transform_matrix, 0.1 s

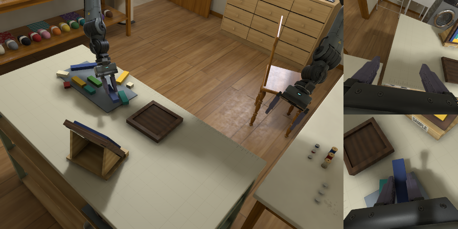R 323 -326 97, 40 44 -80, 74 -67 0, 28. L 387 403 251, 68 -36 -64, -36 -92 13, 94. Base. Camera 1255 179 939, -72 -16 -68, -30 95 10
right matrix: 0.542 0.739 0.399 0.323 0.592 -0.673 0.443 -0.326 0.597 -0.004 -0.803 0.097; gripper: 0.028
left matrix: 0.639 -0.358 0.681 0.387 -0.137 -0.924 -0.357 0.403 0.757 0.134 -0.639 0.251; gripper: 0.094
base: 0.000 0.000 0.000

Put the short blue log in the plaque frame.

right matrix: 0.682 0.516 0.517 0.330 0.414 -0.856 0.309 -0.285 0.603 0.003 -0.798 0.100; gripper: 0.000
left matrix: 0.638 -0.357 0.682 0.387 -0.137 -0.924 -0.356 0.403 0.757 0.134 -0.639 0.252
